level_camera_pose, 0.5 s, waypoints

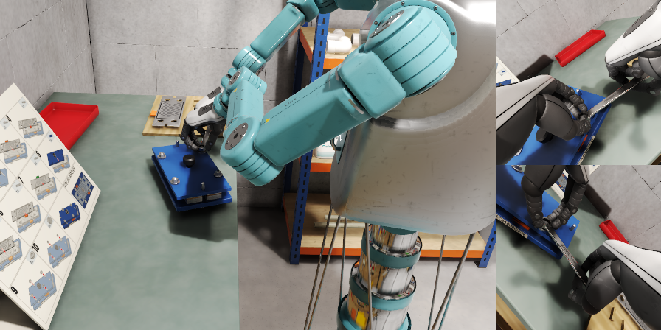R -76 589 1213, 0 100 0, -97 0 -23, 0, tips 18 40 106, 19 50 107, 7 45 63. L -87 562 1101, -1 98 21, 99 3 -13, 14, tips 15 -33 124, 24 -61 125, 6 -62 125. Base. Camera 635, 2 49 87, 100 -5 0
R481647553500600500403500477000t500500500i500500500m500500500 L478641525499598521599503487014t500500500i500500500m500500500 B500500500

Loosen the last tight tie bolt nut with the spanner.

R481641553500600500403500477000t500507496i501494496m500500501 L478635525499598521599503487000t500494498i499505499m500504499
